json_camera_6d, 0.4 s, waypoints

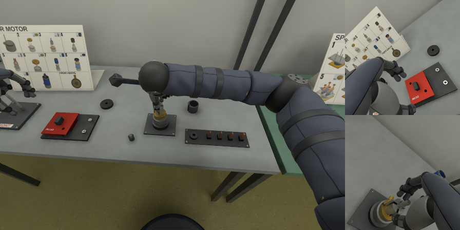R -51 -41 555, -1 63 77, 6 -77 63, 33, tips 15 23 124, 24 70 125, 6 71 125, -10 42 56, -22 41 51. L -432 -38 430, 1 64 76, 1 76 -64, 56, tips 15 -11 124, 24 -82 126, 7 -82 125, -10 -41 66, -21 -39 59. Base. Head 0 50. Camera 526, 0 -64 -76
{"right": {"position": [-0.051, -0.041, 0.555], "rotation": [-0.998, -0.052, 0.024, 0.055, -0.772, 0.633], "gripper": 0.033, "thumb": [0.015, 0.023, 0.124], "index": [0.024, 0.070, 0.125], "middle": [0.006, 0.071, 0.125], "ring": [-0.010, 0.042, 0.056], "little": [-0.022, 0.041, 0.051]}, "left": {"position": [-0.432, -0.038, 0.430], "rotation": [1.000, -0.011, -0.001, 0.008, 0.764, -0.645], "gripper": 0.056, "thumb": [0.015, -0.011, 0.124], "index": [0.024, -0.082, 0.126], "middle": [0.007, -0.082, 0.125], "ring": [-0.010, -0.041, 0.066], "little": [-0.021, -0.039, 0.059]}, "base": [0.000, 0.000, 0.000], "head": [-0.004, 0.870]}

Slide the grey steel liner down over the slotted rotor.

{"right": {"position": [-0.016, -0.096, 0.521], "rotation": [-0.998, 0.037, -0.051, -0.062, -0.768, 0.638], "gripper": 0.063, "thumb": [0.015, 0.008, 0.124], "index": [0.024, 0.086, 0.125], "middle": [0.006, 0.086, 0.125], "ring": [-0.010, 0.040, 0.062], "little": [-0.022, 0.039, 0.056]}, "left": {"position": [-0.433, -0.038, 0.430], "rotation": [1.000, -0.011, -0.001, 0.008, 0.764, -0.645], "gripper": 0.056, "thumb": [0.015, -0.011, 0.124], "index": [0.024, -0.082, 0.126], "middle": [0.007, -0.082, 0.125], "ring": [-0.010, -0.041, 0.066], "little": [-0.021, -0.039, 0.059]}, "base": [0.000, 0.000, 0.000], "head": [-0.003, 0.871]}
